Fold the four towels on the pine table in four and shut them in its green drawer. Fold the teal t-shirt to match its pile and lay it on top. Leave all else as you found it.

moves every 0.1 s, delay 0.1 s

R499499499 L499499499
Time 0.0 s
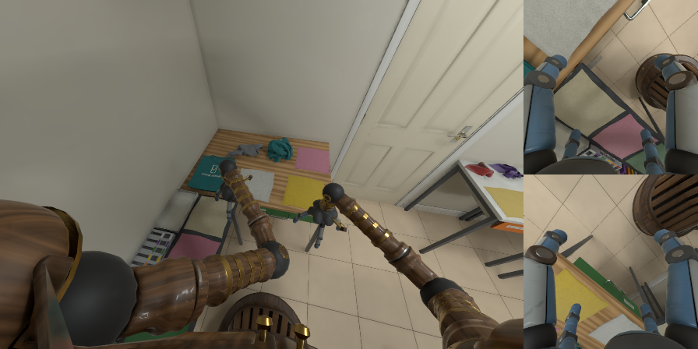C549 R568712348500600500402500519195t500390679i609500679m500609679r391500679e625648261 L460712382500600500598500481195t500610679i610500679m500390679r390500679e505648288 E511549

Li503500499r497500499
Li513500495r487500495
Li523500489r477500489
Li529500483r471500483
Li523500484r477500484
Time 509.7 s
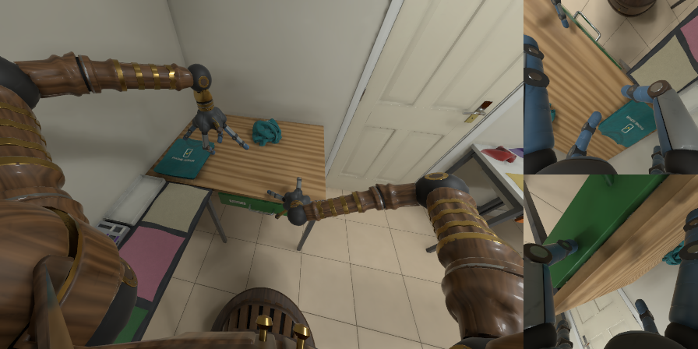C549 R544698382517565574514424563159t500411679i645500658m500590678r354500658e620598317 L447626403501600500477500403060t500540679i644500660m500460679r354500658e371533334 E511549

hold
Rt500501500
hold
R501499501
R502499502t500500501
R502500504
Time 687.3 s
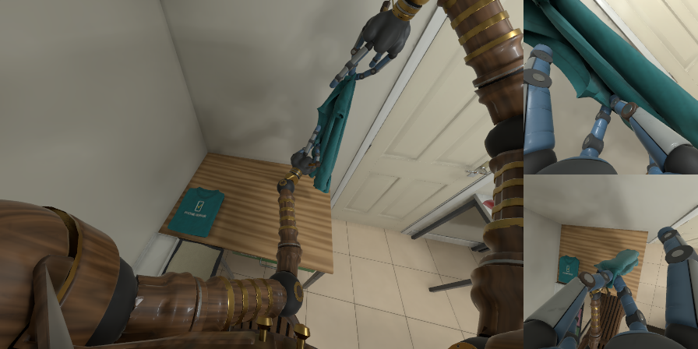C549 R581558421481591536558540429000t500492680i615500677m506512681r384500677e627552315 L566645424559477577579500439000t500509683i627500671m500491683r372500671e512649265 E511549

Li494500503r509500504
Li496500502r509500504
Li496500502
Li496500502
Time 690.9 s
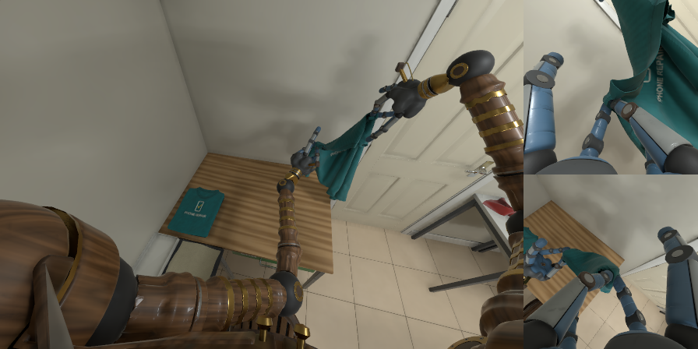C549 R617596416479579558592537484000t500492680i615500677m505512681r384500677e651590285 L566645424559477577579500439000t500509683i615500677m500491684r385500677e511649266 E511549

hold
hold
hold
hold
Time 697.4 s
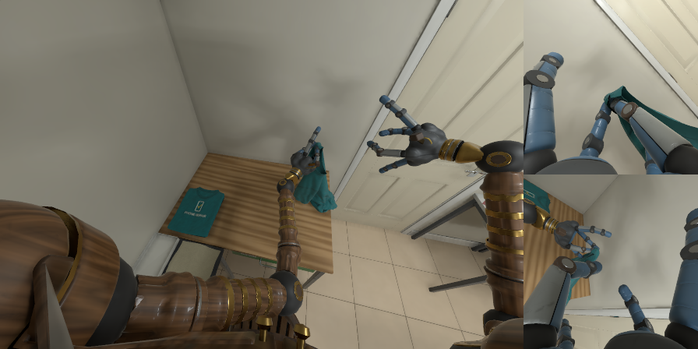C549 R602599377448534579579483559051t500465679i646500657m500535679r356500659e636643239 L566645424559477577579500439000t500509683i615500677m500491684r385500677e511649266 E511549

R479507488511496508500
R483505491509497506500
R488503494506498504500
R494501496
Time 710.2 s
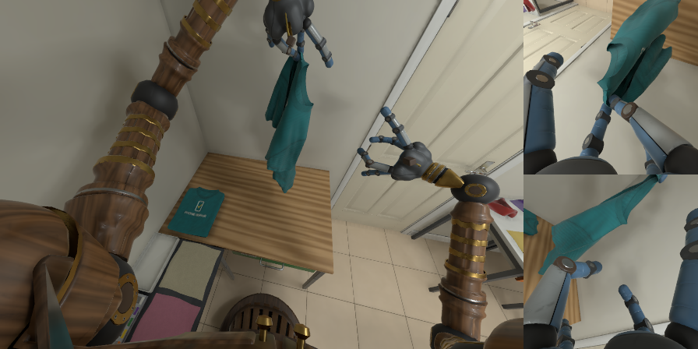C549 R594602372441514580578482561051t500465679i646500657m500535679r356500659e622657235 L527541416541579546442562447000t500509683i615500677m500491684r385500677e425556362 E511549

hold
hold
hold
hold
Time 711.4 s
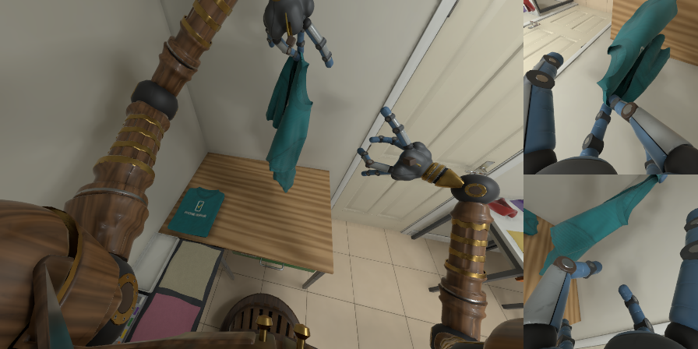C549 R594602372441514580578482561051t500465679i646500657m500535679r356500659e622657235 L527541416541579547442562447000t500509683i615500677m500491684r385500677e425556362 E511549

hold
hold
hold
hold
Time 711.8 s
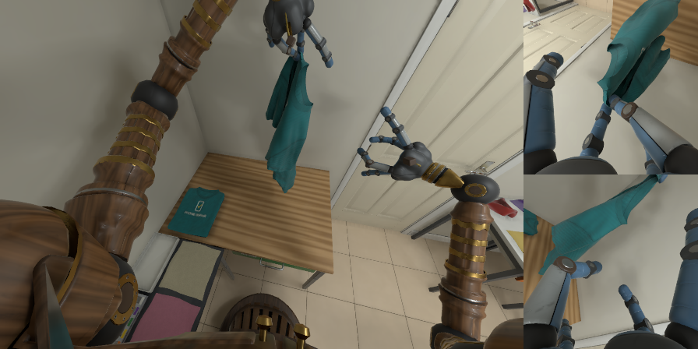C549 R594602372441514580578482561051t500465679i646500657m500535679r356500659e622657235 L527541416541579547442562447000t500509683i615500677m500491684r385500677e425556362 E511549

hold
R498499499m500499500r498500498
R496499504500497501500t500505500m500495500
R493498509500493502500
R490497515499490502500
R488496520498488503500t500503499i499500501m500494498r498500498e523477527
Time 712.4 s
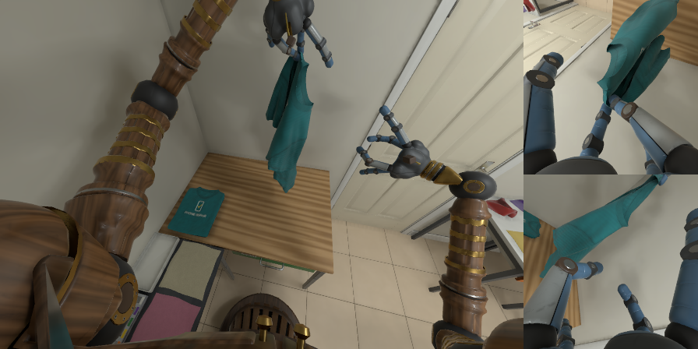C549 R593602375435513575573484566043t500469679i646500657m500531679r357500660e626653240 L527541416541579547442562447000t500509683i615500677m500491684r385500677e425556363 E511549

R486496522498487503500t500501500i501500500m500499500r497500497e522476532
R486496521498486503500r496500496e516478535
R485496521498486503500e512478537
R484495521499487503500e509478538
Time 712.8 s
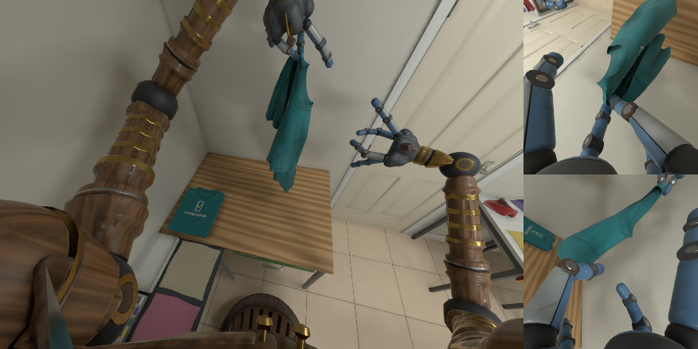C549 R587600384421512560559490580039t500470679i646500658m500529679r357500660e634643254 L527541416541579547442562447000t500509683i615500677m500491684r385500677e424556362 E511549

R482495521499487503500
R481495521498487502500 L498499498
R479495521498488501500
R478494521499488501500
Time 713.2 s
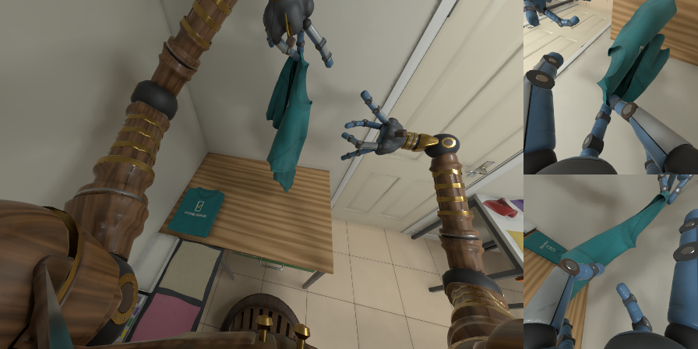C549 R579599393410511541541494591040t500470679i645500659m500530679r357500660e636633271 L527541416541579547442562447000t500509683i615500677m500491684r385500677e425556362 E511549

R476495520498488501500
R476495520498488501500
R476494520498488501500e489471545
R477494520498488501500e487469544
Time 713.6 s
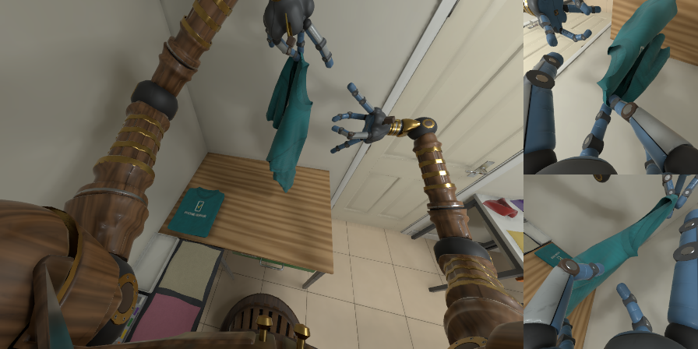C549 R570597402403510523523497597040t500470679i645500659m500530679r357500660e632623289 L527541416541579547442562447000t500509683i615500677m500491684r385500677e425556362 E511549

R481495516499491501500
R486496511499494500500
R492497504500497500500
hold
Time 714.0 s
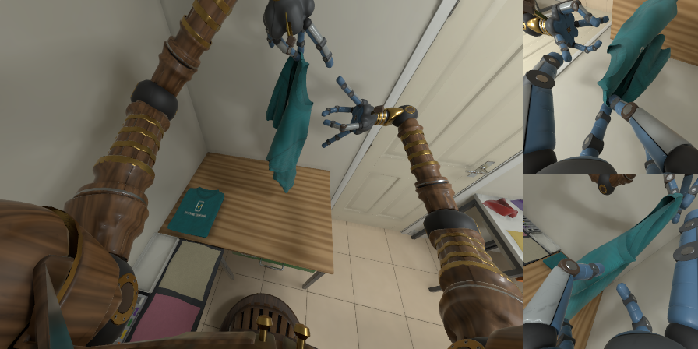C549 R563595408401509510510500600040t500470679i645500659m500530679r357500660e628615299 L527541415541579547442562447000t500509683i615500677m500491684r385500677e425556361 E511549

hold
hold
hold
hold
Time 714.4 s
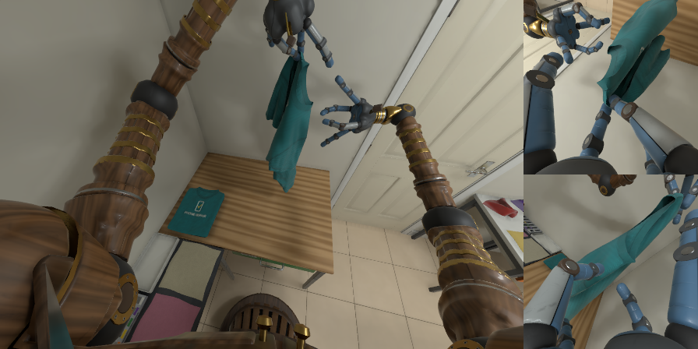C549 R563595408401509510510499600040t500470679i645500659m500530679r357500660e628615300 L527541415541579547442562447000t500509683i615500677m500491684r385500677e425556362 E511549

hold
hold
hold
hold
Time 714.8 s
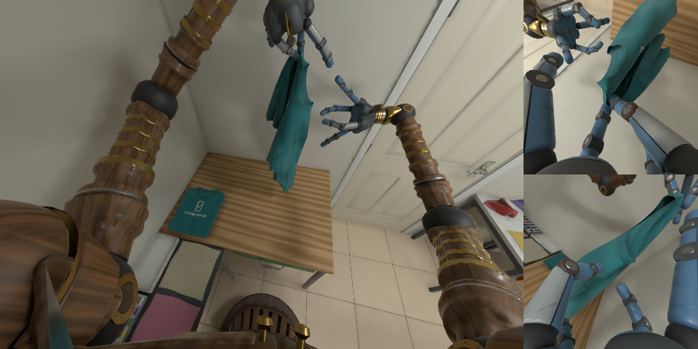C549 R563595408401509510510499600040t500470679i645500659m500530679r357500660e628615299 L527541415541579546442562447000t500509683i615500677m500491684r385500677e425556362 E511549

hold
hold
hold
hold
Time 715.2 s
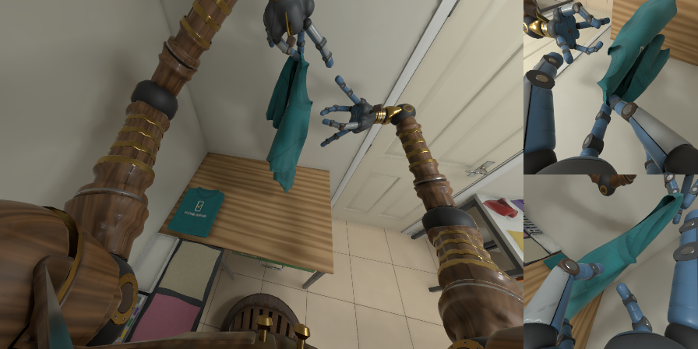C549 R563595408401509510510499600040t500470679i645500659m500530679r357500660e628615300 L527541415541579547442562447000t500509683i615500677m500491684r385500677e425556362 E511549

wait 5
R498499499
R496500500500499500500
R494500501
R491500503500498500500
R489500504500498499500
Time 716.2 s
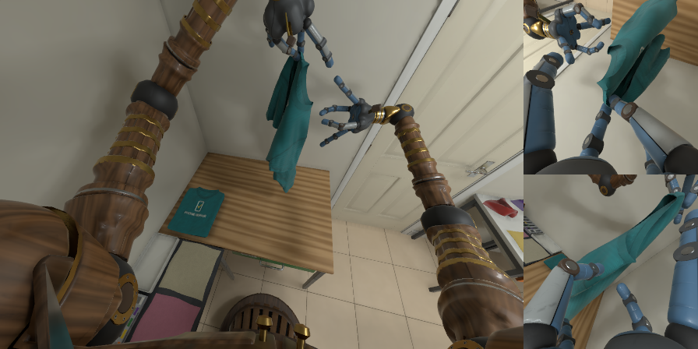C549 R561596409401508508508500600040t500470679i645500659m500530679r357500660e626614302 L527541416541579547442562447000t500509683i615500677m500491684r385500677e425556362 E511549

R488501504500498499500
R487501504500497500500
R487501504
R488501503500498500500
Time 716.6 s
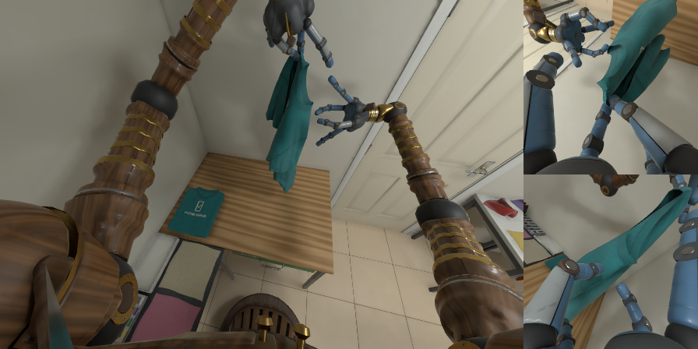C549 R557596412400509504504500600040t500470679i645500659m500530679r357500660e623612306 L527541415541579547442562447000t500509683i615500677m500491684r385500677e425556362 E511549

R488501502
R488500501
R487500499
R487500499e496495506
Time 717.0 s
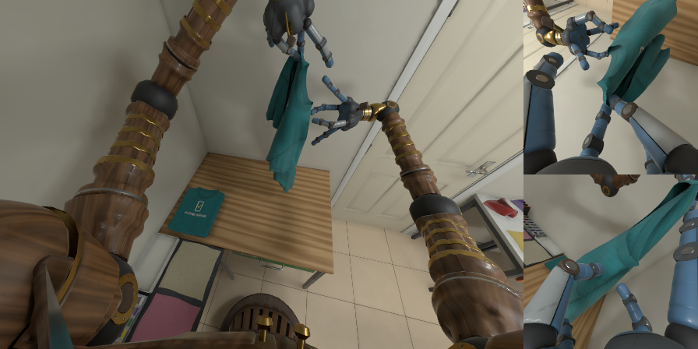C549 R552597413400509503503500600040t500470679i645500659m500530679r357500660e620613308 L527541415541579547442562447000t500509683i615500677m500491684r385500677e425556362 E511549

R487500499e496495506
R488500498500500500500
R489500498
R492500498
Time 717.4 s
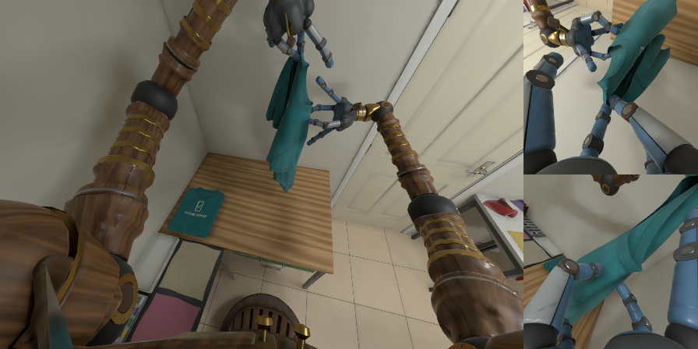C549 R547598413400509503503500600040t500470679i645500659m500530679r357500660e620613308 L527541415541579547442562447000t500509683i615500677m500491684r385500677e425556362 E511549

hold
R498499498
hold
hold
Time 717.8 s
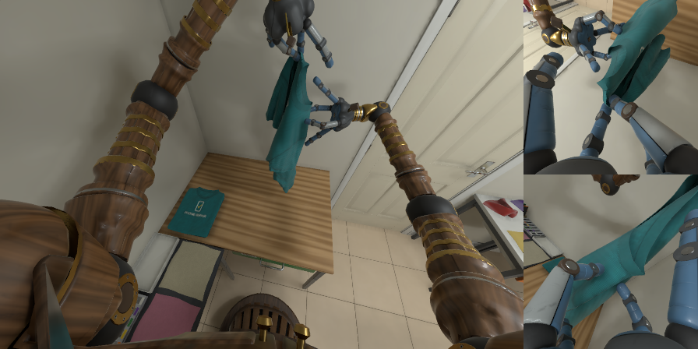C549 R545598413400509503503500600040t500470679i645500659m500530679r357500660e619613308 L527541415541579547442562447000t500509683i615500677m500491684r385500677e425556362 E511549

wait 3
R500500499
hold
R499499498
hold
hold
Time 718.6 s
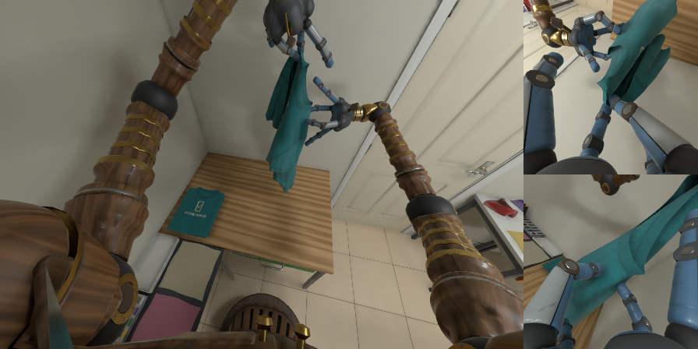C549 R546598413400509503503500600040t500470679i645500659m500530679r357500660e619613308 L527541415541579546442562447000t500509683i615500677m500491684r385500677e425556362 E511549

R497499498
R494499497
R493500497
R494500497
R496499498
